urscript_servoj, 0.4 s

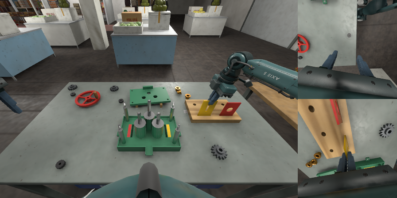R joints 82 53 -80 82 -88 89 -61, 526 -303 931, 0 16 -99, -100 0 0, 4. L joints 100 88 -71 124 107 -114 114, 300 381 1077, -1 1 -100, -96 27 1, 60. Torso joints 372. Base. Head 0 41. Camera 114 0 1308, 75 0 -66, 0 -100 0
servoj([1.4278, 0.9166, -1.3880, 1.4313, -1.5283, 1.5469, -1.0635]) # right
rq_move(245) # right
servoj([1.7536, 1.5325, -1.2450, 2.1581, 1.8712, -1.9950, 1.9835]) # left
rq_move(116) # left
set_torso([0.372])
set_base([0.000, 0.000, 0.0000])
set_head([0.0001, 0.7194])

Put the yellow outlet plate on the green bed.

servoj([1.5914, 0.8743, -1.3338, 1.4163, -1.4510, 1.7510, -1.1185]) # right
rq_move(255) # right
servoj([1.7517, 1.5349, -1.2466, 2.1595, 1.8691, -1.9918, 1.9815]) # left
set_torso([0.373])
set_base([0.000, 0.000, -0.0001])
set_head([0.0029, 0.7199])
